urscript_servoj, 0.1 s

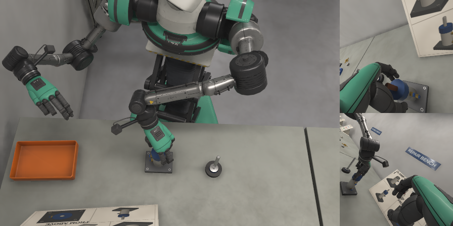R joints 45 29 12 101 87 -92 -36, 528 -231 242, 29 50 -82, 39 72 58, 34, tips 15 23 124, 23 71 125, 7 72 125, -10 40 66, -22 39 60. L joints 124 16 -116 96 86 -94 132, 516 70 108, -1 -2 -100, -52 -85 2, 60, tips 16 -10 125, 24 -85 125, 7 -85 125, -10 -41 60, -22 -40 54. Torso joints 231. Base. Camera 881 222 1163, -44 -13 -89, -31 95 1
servoj([0.7780, 0.5026, 0.2077, 1.7604, 1.5214, -1.5988, -0.6334]) # right
rq_move(165) # right
set_thumb([0.015, 0.023, 0.124]) # right
set_index([0.023, 0.071, 0.125]) # right
set_middle([0.007, 0.072, 0.125]) # right
set_ring([-0.010, 0.040, 0.066]) # right
set_little([-0.022, 0.039, 0.060]) # right
servoj([2.1576, 0.2858, -2.0220, 1.6718, 1.5053, -1.6489, 2.3008]) # left
rq_move(96) # left
set_thumb([0.016, -0.010, 0.125]) # left
set_index([0.024, -0.085, 0.125]) # left
set_middle([0.007, -0.085, 0.125]) # left
set_ring([-0.010, -0.041, 0.060]) # left
set_little([-0.022, -0.040, 0.054]) # left
set_torso([0.231])
set_base([0.000, 0.000, 0.0000])

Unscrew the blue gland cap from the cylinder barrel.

servoj([0.7772, 0.5018, 0.2062, 1.7580, 1.5197, -1.5980, -0.6350]) # right
set_middle([0.007, 0.071, 0.125]) # right
set_ring([-0.010, 0.041, 0.066]) # right
set_little([-0.021, 0.039, 0.059]) # right
servoj([2.2018, 0.4426, -2.0421, 1.8795, 1.3170, -1.4115, 1.9614]) # left
rq_move(107) # left
set_thumb([0.015, -0.012, 0.125]) # left
set_index([0.024, -0.083, 0.126]) # left
set_middle([0.007, -0.082, 0.125]) # left
set_ring([-0.010, -0.040, 0.063]) # left
set_little([-0.022, -0.040, 0.057]) # left
set_base([0.000, 0.000, -0.0001])
